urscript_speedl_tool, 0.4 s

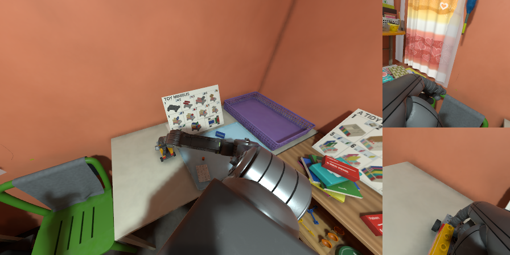R -169 593 442, -25 96 -9, -46 -4 89, 42, tips 13 2 104, 13 76 105, 5 38 52, -8 36 47, -18 35 43. L -509 228 -102, 20 60 78, 97 1 -25, 81, tips 13 10 103, 18 -89 104, 3 -89 105, -11 -90 102, -24 -88 86. Base. Head -50 44. Camera 1427, 0 69 72, 100 0 0

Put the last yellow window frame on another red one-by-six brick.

speedl(in_tool([0.007, 0.002, -0.027, 0.00, 0.00, 0.00]), a=5) # right
rq_move(95) # right
set_thumb([-0.001, -0.021, -0.001]) # right
set_index([0.000, 0.025, 0.000]) # right
set_middle([0.000, -0.003, 0.010]) # right
set_ring([0.000, 0.000, 0.000]) # right
set_little([-0.001, 0.000, 0.003]) # right
speedl(in_tool([0.000, 0.000, 0.000, 0.00, 0.00, 0.00]), a=5) # left
rq_move(0) # left
set_thumb([0.000, 0.000, 0.000]) # left
set_index([0.000, 0.000, 0.000]) # left
set_middle([0.000, 0.000, 0.000]) # left
set_ring([0.000, 0.000, 0.000]) # left
set_little([0.000, 0.000, 0.000]) # left
set_base([0.000, 0.000, 0.000])
set_head([0.00, 0.00])
